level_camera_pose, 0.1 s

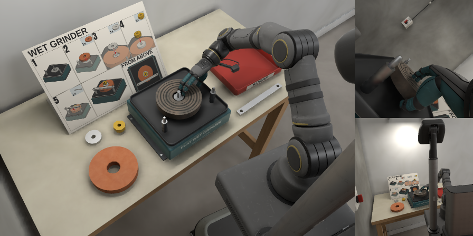R 52 777 667, -39 84 -36, -62 -54 -57, 57, tips 13 7 105, 20 77 106, 5 77 105. Base. Camera 881, 1 81 58, 100 -2 0
R513694417461584464438446443057t500500500i500500500m500500500 B500500500

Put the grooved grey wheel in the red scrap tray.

R512694416459583462439444444039t500505500i500495500m500494500
